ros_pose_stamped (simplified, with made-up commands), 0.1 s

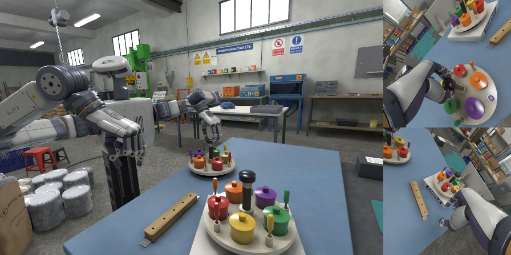R 579 -218 238, 0 0 -100, 64 77 0, 21, tips 15 21 124, 15 73 126, 7 43 74, -10 40 66, -21 39 60. L 435 240 153, -1 2 -100, -100 3 1, 33, tips 16 -23 124, 24 -71 126, 6 -71 125, -10 -40 63, -20 -39 57. Base. Camera 1000 -384 416, -72 65 -23, 68 73 -5
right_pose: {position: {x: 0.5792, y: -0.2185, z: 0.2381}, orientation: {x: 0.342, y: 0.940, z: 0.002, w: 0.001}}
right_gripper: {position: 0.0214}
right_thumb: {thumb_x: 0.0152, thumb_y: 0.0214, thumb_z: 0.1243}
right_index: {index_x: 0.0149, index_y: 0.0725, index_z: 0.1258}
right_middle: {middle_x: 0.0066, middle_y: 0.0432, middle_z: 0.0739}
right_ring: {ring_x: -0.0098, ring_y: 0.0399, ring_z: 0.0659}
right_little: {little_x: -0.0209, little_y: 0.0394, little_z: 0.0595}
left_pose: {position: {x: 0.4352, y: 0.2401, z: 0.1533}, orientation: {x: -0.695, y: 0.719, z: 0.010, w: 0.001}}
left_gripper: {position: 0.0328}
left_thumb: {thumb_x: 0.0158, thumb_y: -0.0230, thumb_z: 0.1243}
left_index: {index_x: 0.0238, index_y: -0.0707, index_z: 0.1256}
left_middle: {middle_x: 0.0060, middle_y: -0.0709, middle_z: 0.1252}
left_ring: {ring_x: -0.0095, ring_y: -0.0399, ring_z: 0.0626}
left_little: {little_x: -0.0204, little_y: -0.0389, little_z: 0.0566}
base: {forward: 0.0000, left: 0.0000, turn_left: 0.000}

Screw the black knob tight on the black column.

right_pose: {position: {x: 0.5795, y: -0.2193, z: 0.2378}, orientation: {x: 0.342, y: 0.940, z: 0.002, w: 0.001}}
right_gripper: {position: 0.0216}
right_thumb: {thumb_x: 0.0151, thumb_y: 0.0212, thumb_z: 0.1242}
right_index: {index_x: 0.0148, index_y: 0.0722, index_z: 0.1258}
right_middle: {middle_x: 0.0066, middle_y: 0.0435, middle_z: 0.0737}
right_ring: {ring_x: -0.0098, ring_y: 0.0398, ring_z: 0.0658}
right_little: {little_x: -0.0210, little_y: 0.0394, little_z: 0.0592}
left_pose: {position: {x: 0.4357, y: 0.2399, z: 0.1534}, orientation: {x: -0.523, y: 0.852, z: 0.008, w: 0.002}}
left_gripper: {position: 0.0174}
left_thumb: {thumb_x: 0.0168, thumb_y: -0.0419, thumb_z: 0.1193}
left_index: {index_x: 0.0227, index_y: -0.0592, index_z: 0.1231}
left_middle: {middle_x: 0.0060, middle_y: -0.0619, middle_z: 0.1222}
left_ring: {ring_x: -0.0095, ring_y: -0.0399, ring_z: 0.0599}
left_little: {little_x: -0.0200, little_y: -0.0399, little_z: 0.0543}
base: {forward: -0.0001, left: 0.0001, turn_left: 0.000}
